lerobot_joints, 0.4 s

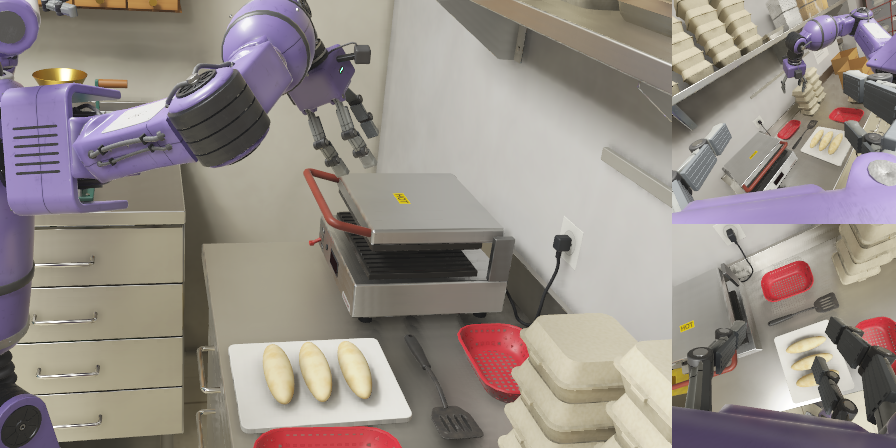R joints 83 125 -54 127 -90 88 105, 356 -490 458, 40 -41 -82, -91 -27 -31, 90. L joints 57 46 20 122 -58 77 -17, 333 89 637, 1 -100 -7, -97 0 -25, 128. Torso joints 552. Camera -760 -1120 880, 79 47 -40, 54 -84 8
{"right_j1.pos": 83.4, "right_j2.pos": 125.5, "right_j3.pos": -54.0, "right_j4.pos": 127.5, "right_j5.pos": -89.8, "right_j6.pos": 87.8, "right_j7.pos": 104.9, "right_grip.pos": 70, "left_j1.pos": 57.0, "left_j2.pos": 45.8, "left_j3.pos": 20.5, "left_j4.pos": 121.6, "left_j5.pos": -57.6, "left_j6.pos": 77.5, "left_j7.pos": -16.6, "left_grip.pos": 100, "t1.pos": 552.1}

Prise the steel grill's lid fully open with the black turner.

{"right_j1.pos": 75.8, "right_j2.pos": 122.6, "right_j3.pos": -63.4, "right_j4.pos": 126.2, "right_j5.pos": -99.1, "right_j6.pos": 73.6, "right_j7.pos": 118.4, "right_grip.pos": 50, "left_j1.pos": 57.0, "left_j2.pos": 45.7, "left_j3.pos": 20.4, "left_j4.pos": 121.6, "left_j5.pos": -57.6, "left_j6.pos": 77.5, "left_j7.pos": -16.7, "left_grip.pos": 100, "t1.pos": 552.0}
